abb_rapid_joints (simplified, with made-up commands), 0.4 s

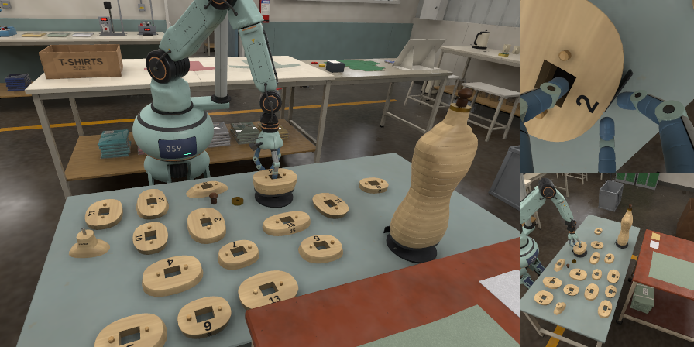R joints -44 37 119 -29 17 -111, 293 301 82, 7 1 -100, -100 -3 -7, 48, tips 0 -54 147, 18 10 146, -18 10 146. Torso joints 275. Base. Camera 1237 -63 635, -82 29 -49, 31 95 3
MoveAbsJ [-44.2,37.1,119.2,-28.6,16.9,-110.6], v10, fine, tool0;
g_MoveTo 48.0;
Set_thumb [0.0,-54.5,146.9];
Set_index [17.9,10.2,146.1];
Set_middle [-18.3,10.2,146.2];
Set_torso [275.3];
Set_base [0.0,0.0,0.0];

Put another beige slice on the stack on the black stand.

MoveAbsJ [-44.2,35.5,119.5,-26.6,18.0,-112.6], v20, fine, tool0;
g_MoveTo 47.7;
Set_thumb [0.0,-54.0,147.0];
Set_index [18.3,10.5,146.1];
Set_middle [-18.2,10.3,146.1];
